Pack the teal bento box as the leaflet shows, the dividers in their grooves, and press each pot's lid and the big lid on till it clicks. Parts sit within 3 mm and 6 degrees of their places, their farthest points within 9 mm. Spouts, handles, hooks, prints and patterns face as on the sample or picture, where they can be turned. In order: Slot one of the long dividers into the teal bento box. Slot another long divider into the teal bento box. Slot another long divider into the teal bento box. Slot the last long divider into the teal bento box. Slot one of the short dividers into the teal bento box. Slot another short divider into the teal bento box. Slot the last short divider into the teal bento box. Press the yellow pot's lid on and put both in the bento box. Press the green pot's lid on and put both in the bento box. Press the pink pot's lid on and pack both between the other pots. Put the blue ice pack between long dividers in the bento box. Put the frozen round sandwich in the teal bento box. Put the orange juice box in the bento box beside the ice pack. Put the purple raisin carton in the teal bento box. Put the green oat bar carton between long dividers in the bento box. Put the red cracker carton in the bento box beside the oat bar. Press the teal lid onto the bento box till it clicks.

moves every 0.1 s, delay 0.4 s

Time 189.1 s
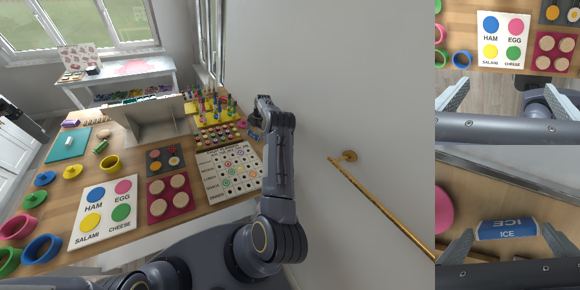C549 R558666421500600500566500425100e550584347 L382566307500600500595500532110e414538242 E481549

R500499498500500500497
hold
hold
hold
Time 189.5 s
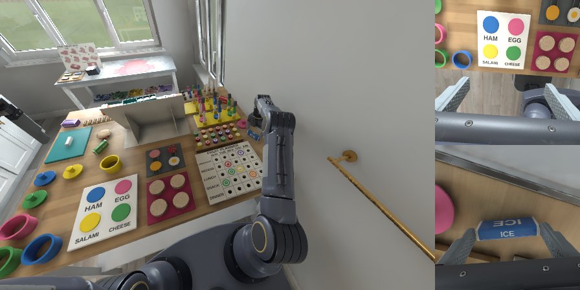C549 R558666421500600500566500425096e550584347 L382566307500600500595500532110e414538242 E481549

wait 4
R499493499
R499485499
R500472499
R498463497500499500500
R489461492500495500500
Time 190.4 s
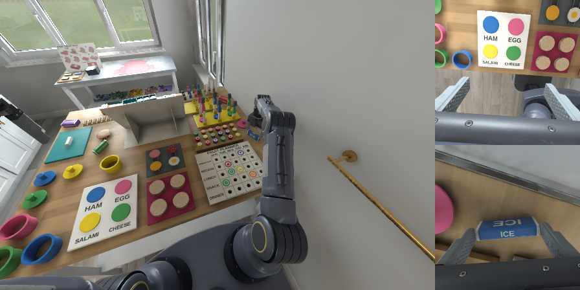C549 R558666421500600500566500425095e550584347 L382566307500600500595500532110e414538242 E481549

R479466487500491500500
R474477485500486500500
R474486485500483500500
R476492486500481500500
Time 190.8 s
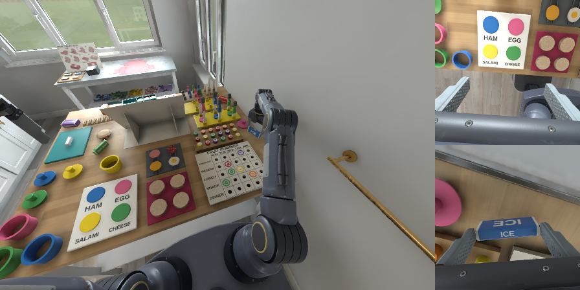C549 R558659421500600500566500425095e550580345 L382566307500600500595500532110e414538242 E481549

R479494487500481500500
R479495488500481500500
R479496487500481500500
R479496487500481501500
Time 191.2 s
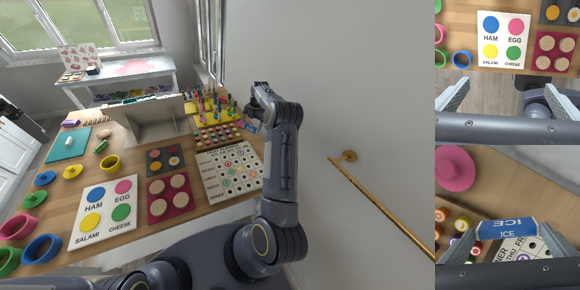C549 R549646416500600500577500436095e547569339 L382566307500600500595500532110e414538243 E481549

R480495487500480500500
R479495487500480500500
R480495487500481500500
R480495487500481500500
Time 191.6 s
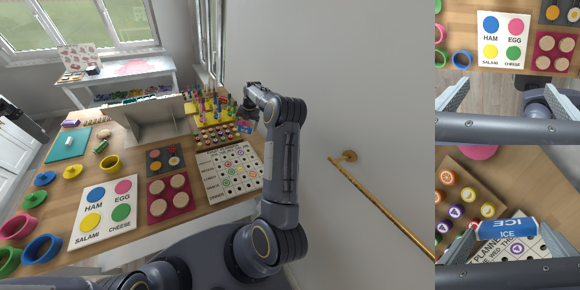C549 R538644411501600500593500463095e545564335 L382566307500600500595500532110e414538242 E481549

R482495486500481500500
R482495484500481501500
R483493483500481501500
R485492482500481500500
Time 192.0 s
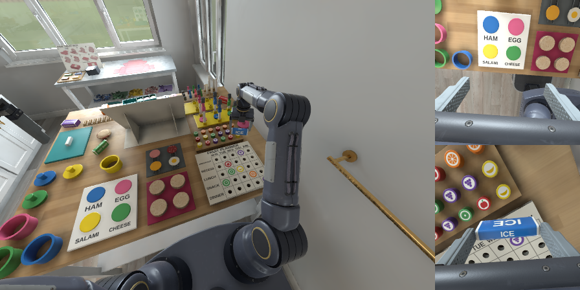C549 R529643406500600500600500492095e544560332 L382566307500600500595500532110e414538243 E481549

R487492481500481500500
R489492480499481500500
R490491479499481500500
R492490479500481500500
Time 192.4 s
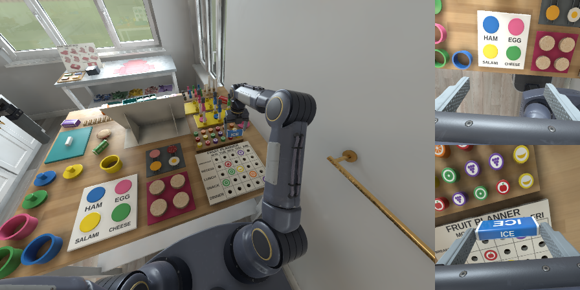C549 R523641400500600501599500516095e544556328 L382566307500600500595500532110e414538243 E481549

R495489478500481500500
R497489477500481500500
R499490477500481500500
R501490478500481500500
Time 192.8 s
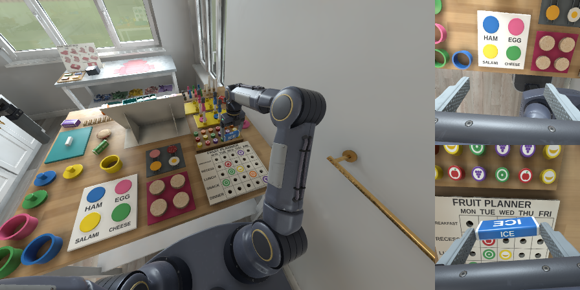C549 R517638393500600500590500544095e545552323 L382566307500600500595500532110e414538243 E481549

R502489478500481500500
R504489478500481500500
R506489478499481500500
R507489479499481500500
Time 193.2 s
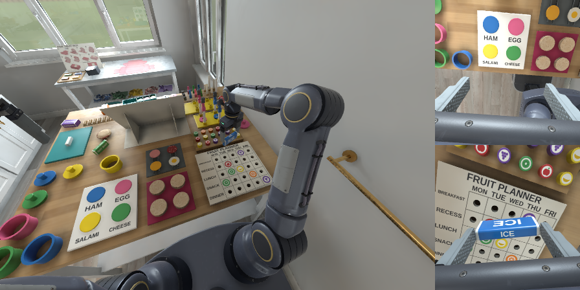C549 R515633382500600500572500570095e549547317 L382566307500600500595500532110e414538243 E481549

R508489479500481501500
R509489479500481500500
R509489479500481500500
R509489479500480500500
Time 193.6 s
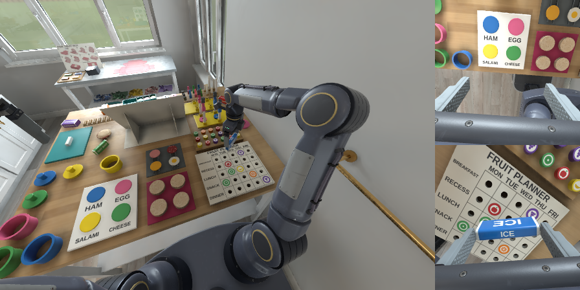C549 R516629373500600500549500587095e553544310 L382566307500600500595500532110e414538243 E481549

R509489479500481500500
R509489479500481500500
R510489479499481500500
R511488477499481500500
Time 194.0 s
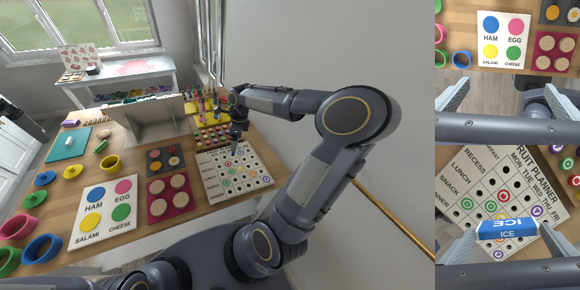C549 R519625365500600500522500597095e558541301 L382566307500600500595500532110e414538243 E481549

R512487475500482500500
R514485470500484500500
R514484468500488500500
R512487474500493500500
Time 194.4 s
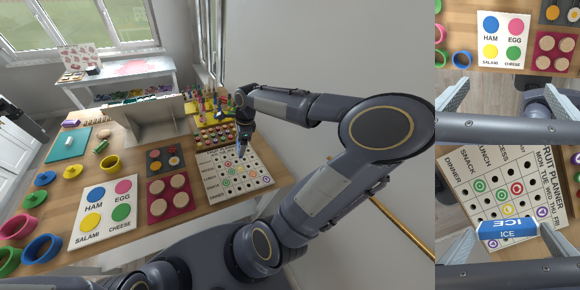C549 R523621357500600500497500600095e562539292 L382566307500600500595500532110e414538243 E481549

R508491483
R504496492
hold
R500499499
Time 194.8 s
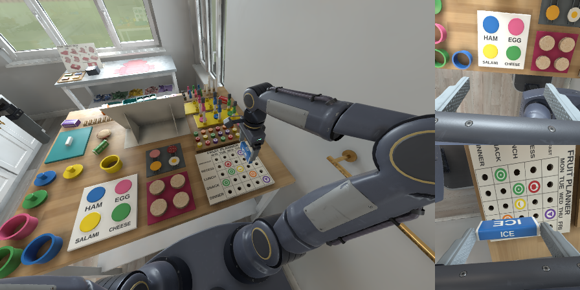C549 R529615345500600500471500596095e567537278 L381566307500600500595500532110e414538243 E481549

hold
hold
B499503500
B498507499
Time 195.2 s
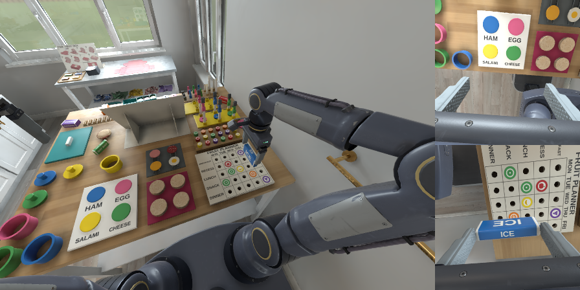C549 R531612340500600500469500595095e568538273 L381566307500600500595500532110e414538243 E481549

B497513499
B496518498
B495524498
B493529497
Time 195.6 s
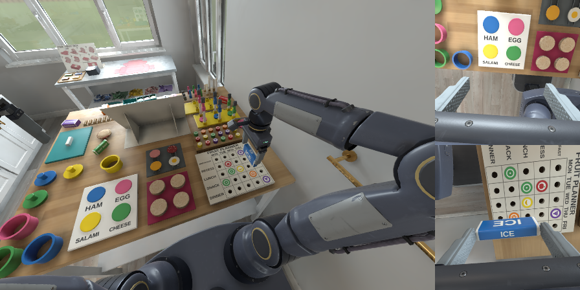C549 R530612340500600500469500595095e568538273 L381566307500600500595500532110e414538243 E481549

B492534497
B491538497
B490543496
B489547495
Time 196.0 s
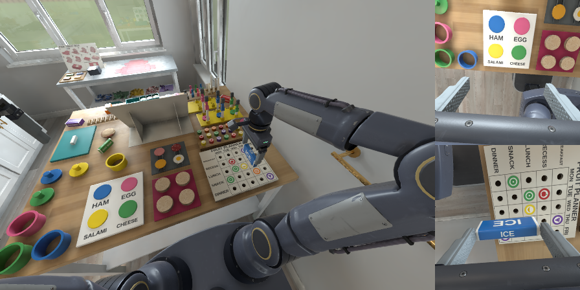C549 R530612340500600500469500595095e569538274 L381566307500600500595500532110e415538244 E481549

B488551495
B487556495
B486559495
B486561494
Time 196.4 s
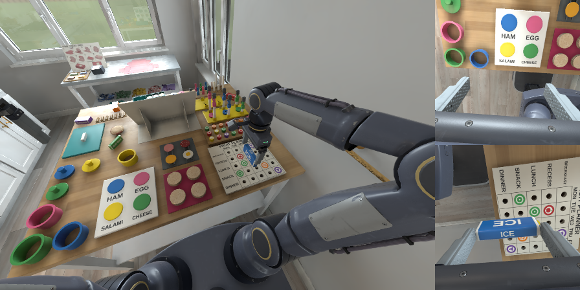C549 R530612340500600500469500595095e570538275 L381566307500600500595500532110e416538244 E481549

B486564494
B485567494
B484568494
B484570493
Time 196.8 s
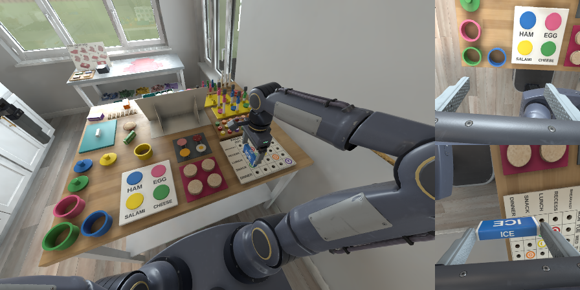C549 R530612340500600500469500595095e571538275 L381566307500600500595500532110e417538245 E481549

B483572493
B482575493
B482575493
B483574494
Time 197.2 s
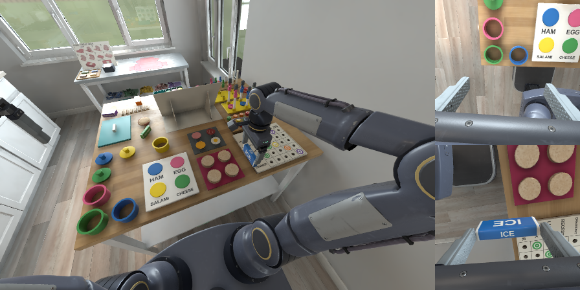C549 R530612340500600500469500595095e568538273 L381566307500600500595500532110e414538243 E481549

B483575493
B484572493
B484573493
B484571494
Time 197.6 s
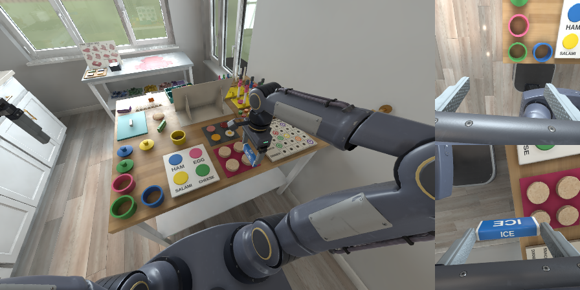C549 R530612340500600500469500595095e572538276 L381566307500600500595500532110e418538245 E481549

B484570494
B484567494
B484566494
B486562494
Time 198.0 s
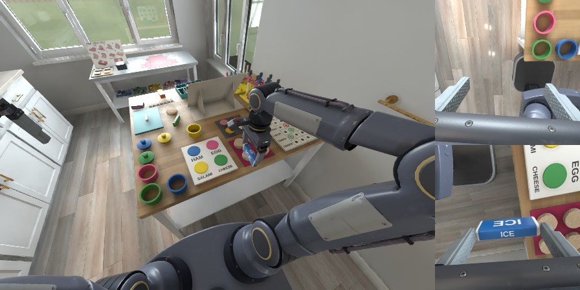C549 R530612340500600500469500595095e572538276 L381566307500600500595500532110e417538245 E481549

B487560494
B487556495
B488551495
B489546496
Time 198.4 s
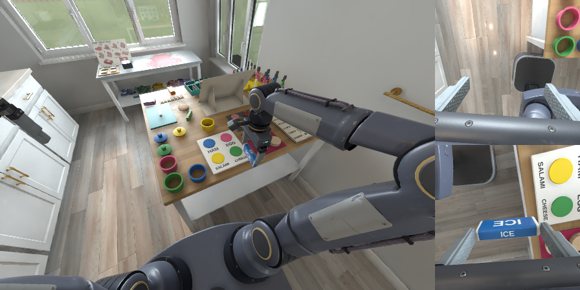C549 R530612340500600500469500595095e571538276 L381566307500600500595500532110e417538245 E481549

B490543496
B491538497
B492535496
B493528497
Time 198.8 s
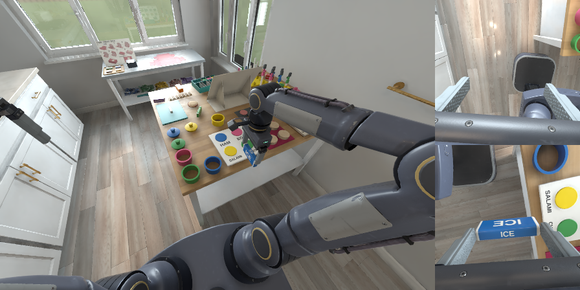C549 R530612340500600500469500595095e571538275 L381566307500600500595500532110e417538245 E481549

B494524498
B496519499
B497514499
B498508499
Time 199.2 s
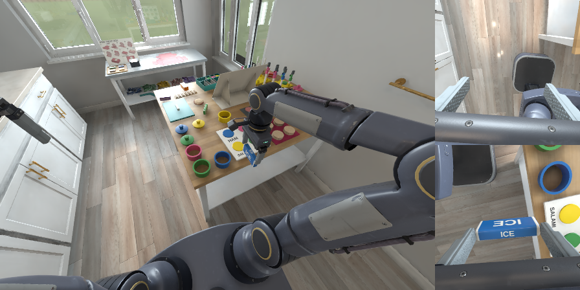C549 R531612340500600500469500595095e569538274 L382566308500600500595500532110e415538244 E481549

B500503499
B502503495
B504508489
B506515481
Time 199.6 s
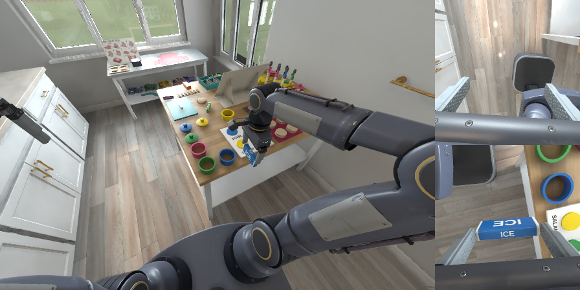C549 R531612340500600500469500595095e569538274 L382566307500600500595500532110e415538244 E481549

B508520474
B511526467
B514530461
B516536454
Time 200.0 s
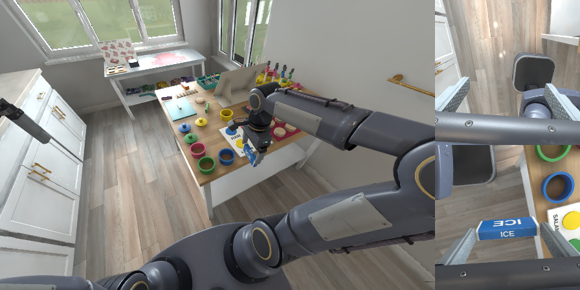C549 R530612340500600500469500595095e568538274 L381566307500600500595500532110e414538243 E481549

B518540448
B520543443
B523547437
B524551434
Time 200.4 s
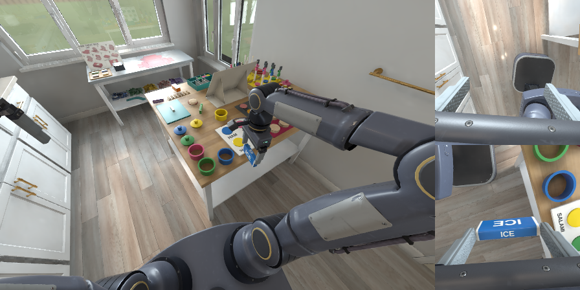C549 R530612340500600500469500595095e569538275 L381566307500600500595500532110e416538242 E481549

B526555429
B529559423
B530560420
B531562418
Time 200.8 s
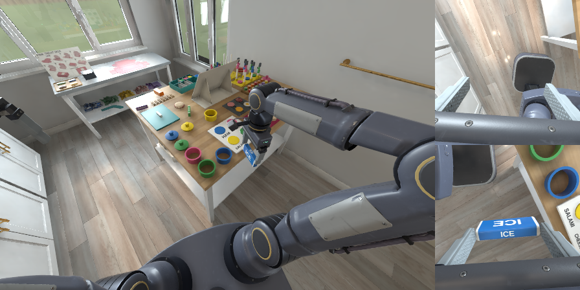C549 R530612340500600500469500595095e570538275 L381566307500600500595500532110e417538241 E481549

B531563417
B533565413
B533565413
B532565414
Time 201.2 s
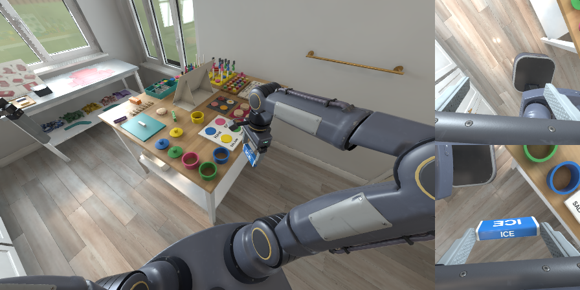C549 R531612340500600500469500595095e571538276 L382566307500600500595500532110e418538241 E481549

B533566413
B533565414
B532563417
B530560420
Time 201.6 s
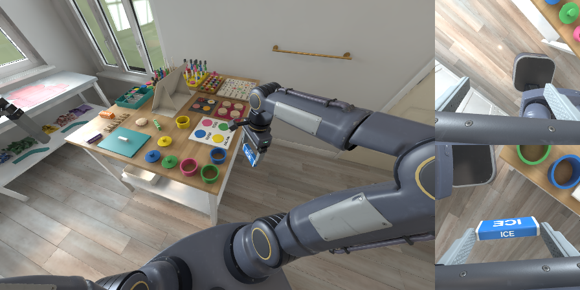C549 R531612340500600500469500595095e569538274 L382566308500600500595500532110e415538244 E481549

B529559421
B527557425
B526554429
B525552432
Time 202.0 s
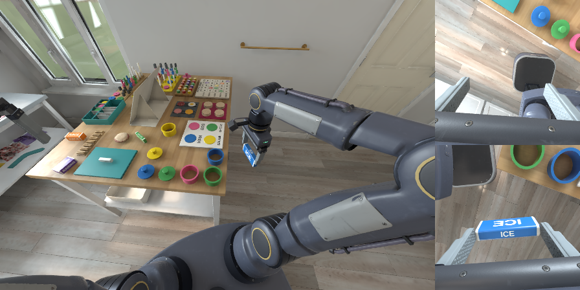C549 R531612340500600500469500595095e569538274 L382566308500600500595500532110e415538244 E481549

B522547438
B520543443
B518539450
B515534457
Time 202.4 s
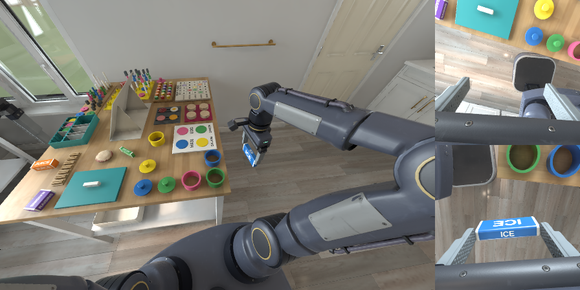C549 R531612340500600500469500595095e571538275 L382566308500600500595500532110e417538241 E481549

B513529463
B511523469
B508518476
B505514482
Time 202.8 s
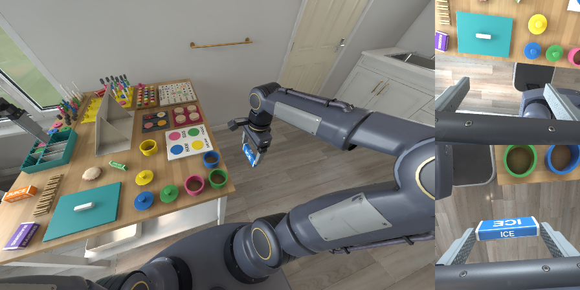C549 R531612340500600500469500595095e569538274 L382566307500600500595500532110e415538243 E481549

B503508490
hold
hold
hold
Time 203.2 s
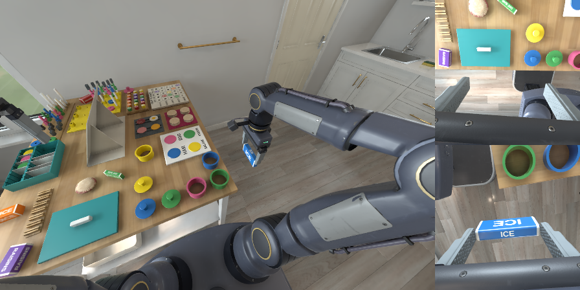C549 R531612340500600500469500595095e569538274 L382566307500600500595500532110e415538242 E481549

hold
hold
L499504501500500500460
L498511504500500500460
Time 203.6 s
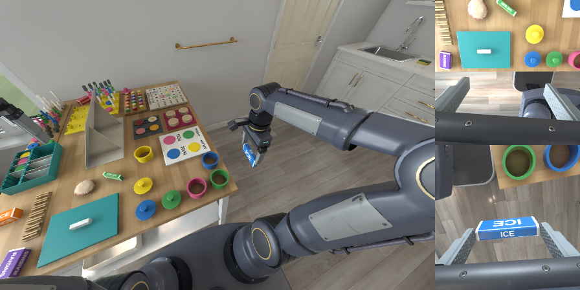C549 R530612340500600500469500595095e568538273 L381566307500600500595500532110e414538243 E481549

L495522510500498500460
L493531516500494500500
L491539520500489500460
L490544522501485500460
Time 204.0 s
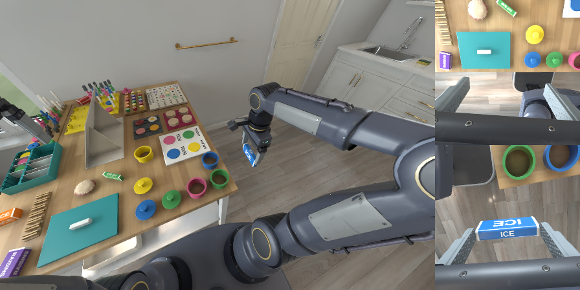C549 R530612340500600500469500595095e568538274 L381567308500600500595500532110e414538243 E481549

L490546523501482500460
L489546523500481500462
L489546523500481501500
L489545524501482501500
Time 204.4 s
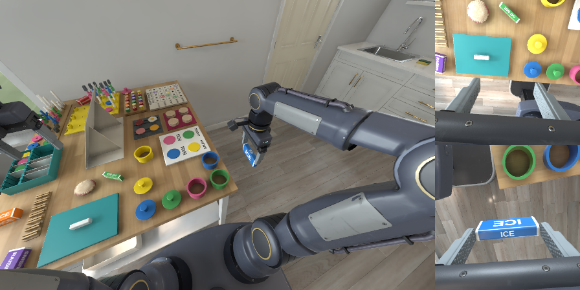C549 R530612340500600500469500595095e568538273 L378582315500600499591500542071e413539247 E481549

L490544523501482500500
L489546523501481500500
L489545523500481500500
L489546523500481500500
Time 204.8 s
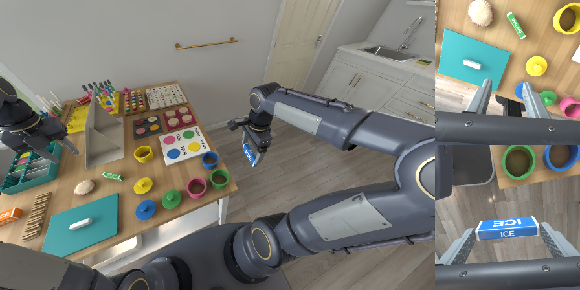C549 R530612340500600500469500595095e568538273 L373602326500600499576500565037e411541256 E481549

L490546522501482501500
L491547520501482501500
L492548517501482500500
L494549514500483500500
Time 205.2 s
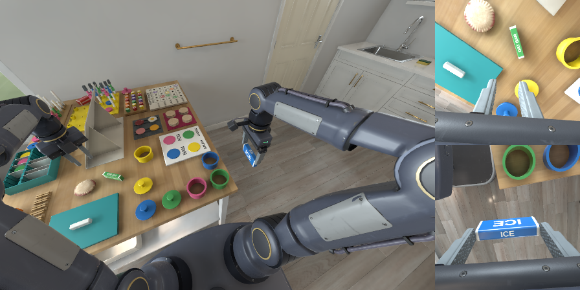C549 R530612340500600500469500595095e568538273 L368622336501600499554500584032e407547269 E481549

L496547509500487500500
L498541506501492501500
L499529502
L500517500
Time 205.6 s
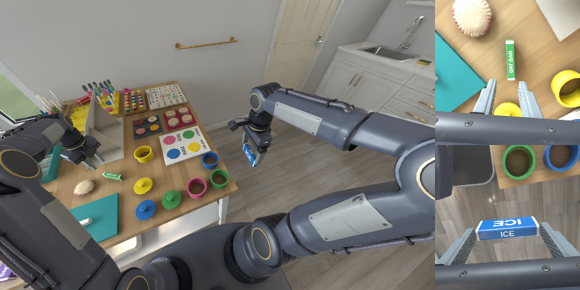C549 R531612340500600500469500595095e568538273 L365640344500600500533500594032e404556281 E481549

L500507499500500500500
hold
hold
hold
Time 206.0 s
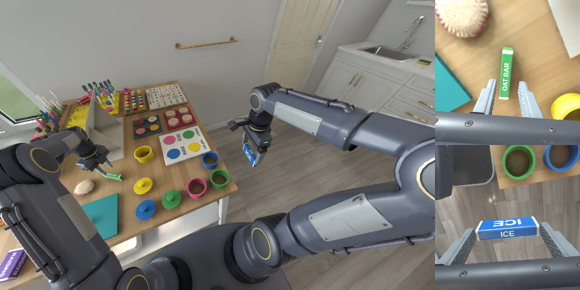C549 R531612340500600500469500595095e568538273 L363658347500600500520500598032e402563288 E481549

hold
hold
L500498499
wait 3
L500503499
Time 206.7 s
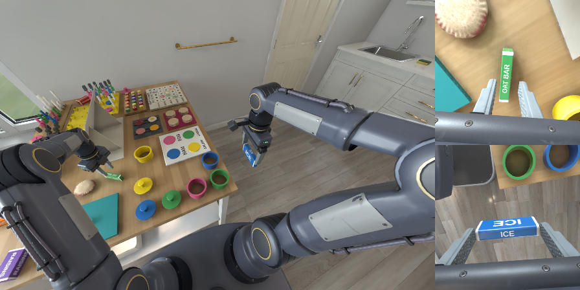C549 R531612340500600500469500595095e568538273 L363659347500600500520500598032e402564289 E481549

L500508498
L501514497
L501516497
L501514498
L501510499
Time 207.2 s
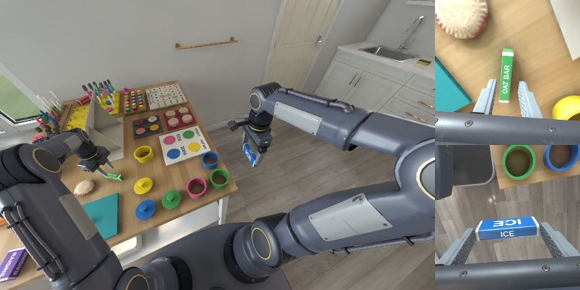C549 R531612340500600500469500595095e568538273 L363659347500600500520500598032e402564289 E481549

hold
hold
L500499499
L500499499500500500497
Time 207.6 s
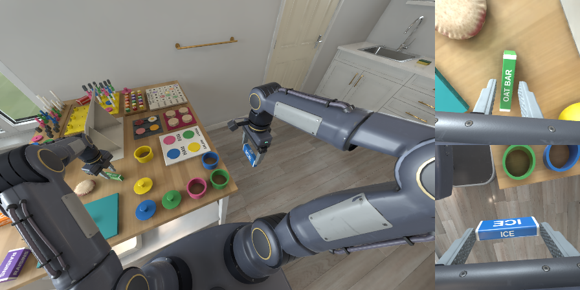C549 R531612340500600500469500595095e568538273 L363666346500600500520500598032e401566290 E481549

hold
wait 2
L500499499501500500497
L500499499501500500497
hold
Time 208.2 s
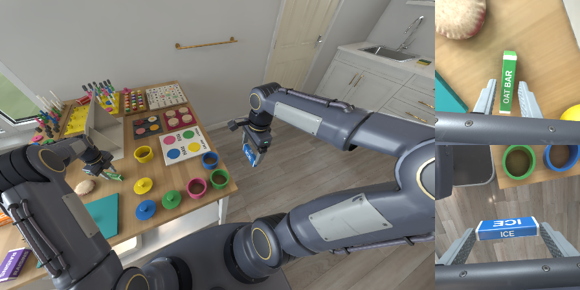C549 R531612340500600500469500595095e568538273 L363667346500600500520500598032e401567291 E481549

L501499499500500500497
hold
L500499499500500500497
hold
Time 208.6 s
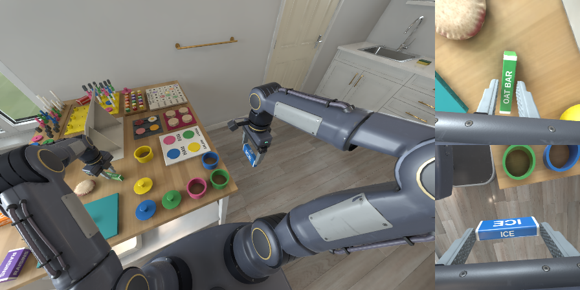C549 R531612340500600500469500595095e568538273 L363667346500600501520499598026e400567290 E481549

L500500499500500500497
hold
L501500499500500500497
hold
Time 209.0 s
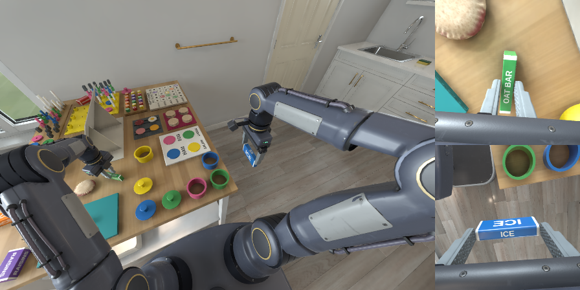C549 R531612340500600500469500595095e568538273 L363667346500600500520500598020e400567290 E481549

L501500499500500500497
hold
L501500499500500500497
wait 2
L500493499
L500485499
L500471499
L503461497
